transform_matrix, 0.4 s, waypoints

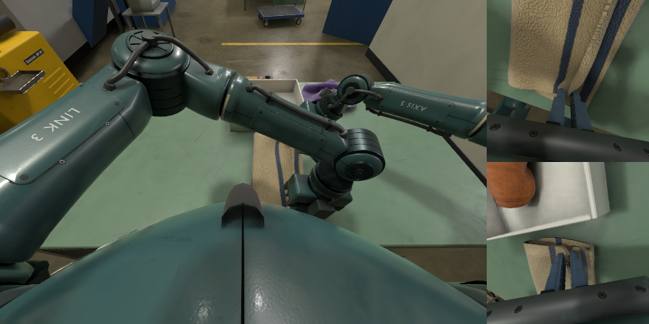R 491 -146 847, 8 50 -86, -1 -86 -50, 9. L 254 -121 849, -7 21 -97, -1 -98 -21, 11. Base. Head 0 54. Camera 102 0 1265, 58 0 -81, 0 -100 0
right matrix: 0.996 -0.008 0.084 0.491 -0.049 -0.864 0.500 -0.146 0.069 -0.503 -0.862 0.847; gripper: 0.009
left matrix: 0.998 -0.009 -0.066 0.254 0.005 -0.977 0.214 -0.121 -0.067 -0.214 -0.975 0.849; gripper: 0.011
base: 0.000 0.000 0.000
head: -0.002 0.949

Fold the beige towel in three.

right matrix: 0.996 -0.008 0.083 0.490 -0.030 -0.966 0.257 -0.164 0.078 -0.259 -0.963 0.859; gripper: 0.030
left matrix: 0.998 -0.008 -0.067 0.255 -0.001 -0.994 0.106 -0.139 -0.067 -0.106 -0.992 0.853; gripper: 0.030
